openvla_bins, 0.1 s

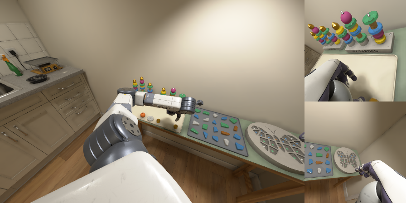R 365 55 225, 0 77 64, 89 -29 35, 96, tips 15 -12 123, 21 106 124, 4 106 125, -13 107 122, -28 104 102. L 151 105 696, 1 77 64, 36 59 -72, 25, tips 15 -19 124, 15 -74 125, 6 -43 74, -10 -40 66, -21 -39 60. Base. Head 63 40. Camera 610, 0 -77 -64

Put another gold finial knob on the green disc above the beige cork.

128 128 128 128 128 128 255 128 128 128 128 128 128 128 128 128 128 128 128 128 128 128 131 135 126 128 124 126 65 128 128 128 128 128 128 128 128 128 128 128 128 128 128 128 128 128 128 128 128
